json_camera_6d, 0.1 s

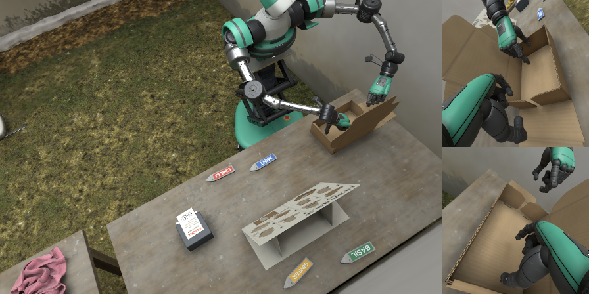R 549 -89 1403, 9 53 85, 92 -38 14, 49, tips 15 4 124, 15 92 125, 6 44 74, -10 40 65, -22 40 58. L 725 -212 1401, 14 67 73, 64 -62 45, 26, tips 16 -18 107, 16 -76 108, 6 -44 74, -10 -40 66, -22 -39 60. Base. Camera 2049, -13 -53 -84
{"right": {"position": [0.549, -0.089, 1.403], "rotation": [-0.389, -0.763, 0.516, 0.917, -0.375, 0.136], "gripper": 0.049, "thumb": [0.015, 0.004, 0.124], "index": [0.015, 0.092, 0.125], "middle": [0.006, 0.044, 0.074], "ring": [-0.010, 0.040, 0.065], "little": [-0.022, 0.040, 0.058]}, "left": {"position": [0.725, -0.212, 1.401], "rotation": [-0.758, -0.402, 0.515, 0.638, -0.622, 0.454], "gripper": 0.026, "thumb": [0.016, -0.018, 0.107], "index": [0.016, -0.076, 0.108], "middle": [0.006, -0.044, 0.074], "ring": [-0.010, -0.040, 0.066], "little": [-0.022, -0.039, 0.060]}, "base": [0.000, 0.000, 0.000]}

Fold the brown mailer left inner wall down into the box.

{"right": {"position": [0.564, -0.069, 1.443], "rotation": [-0.388, -0.761, 0.520, 0.917, -0.376, 0.134], "gripper": 0.047, "thumb": [0.015, 0.004, 0.124], "index": [0.015, 0.090, 0.125], "middle": [0.006, 0.043, 0.074], "ring": [-0.010, 0.040, 0.066], "little": [-0.022, 0.039, 0.058]}, "left": {"position": [0.786, -0.225, 1.415], "rotation": [-0.797, -0.434, 0.421, 0.603, -0.608, 0.516], "gripper": 0.026, "thumb": [0.016, -0.018, 0.106], "index": [0.016, -0.076, 0.108], "middle": [0.007, -0.044, 0.073], "ring": [-0.010, -0.040, 0.066], "little": [-0.021, -0.039, 0.059]}, "base": [0.000, 0.000, 0.000]}
